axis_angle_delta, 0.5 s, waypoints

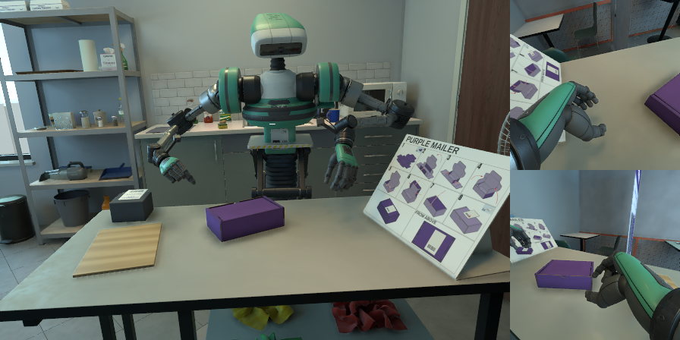R 386 -312 132, 16 72 -68, 88 21 43, 17, tips 15 24 125, 16 69 125, 6 44 75, -10 40 66, -21 39 60. L 434 164 123, 7 -42 -90, -96 -28 5, 46, tips 15 -17 124, 21 -78 126, 4 -77 125, -12 -78 121, -27 -79 109. Base. Camera 1497 8 456, -96 -8 -25, -7 100 -5

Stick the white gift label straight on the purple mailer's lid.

right position: -9.2 -17.4 -0.8; rotation: -0.33 -0.55 -0.76 27.1; gripper: 1.7; thumb: 0.0 0.0 -0.1; index: 0.0 0.1 0.0; middle: 0.0 0.0 -0.1; ring: -0.1 0.0 0.0; little: 0.0 0.0 0.0
left position: 0.0 0.0 0.0; thumb: 0.0 0.0 0.0; index: 0.0 0.0 0.0; middle: 0.0 0.0 0.0; ring: 0.0 0.0 0.0; little: 0.0 0.0 0.0
base: 0.0 0.0 0.0
